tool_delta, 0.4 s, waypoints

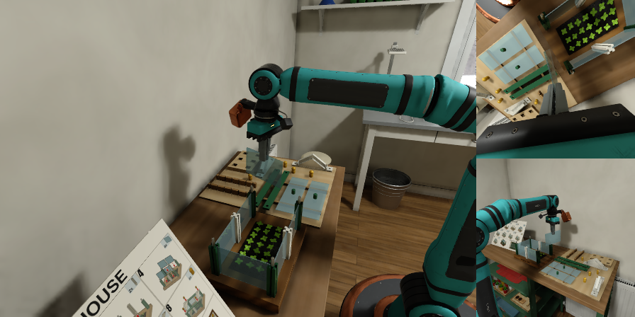R 63 380 720, -3 100 2, -68 -1 -74, 2. Camera 620, -2 47 88, 100 4 0

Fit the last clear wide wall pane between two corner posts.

R558525479500504468503
